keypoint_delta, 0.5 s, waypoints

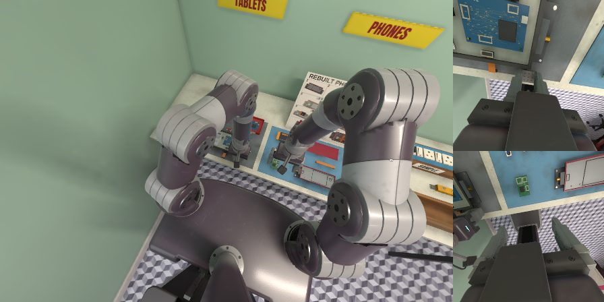R 229 678 273, 0 100 0, 93 0 -36, 94. L 59 810 356, 0 100 1, 93 0 -37, 28. Camera 842, 0 90 44, 100 0 0

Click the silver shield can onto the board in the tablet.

R500500500500500500500500499 L490470563473500510524500490
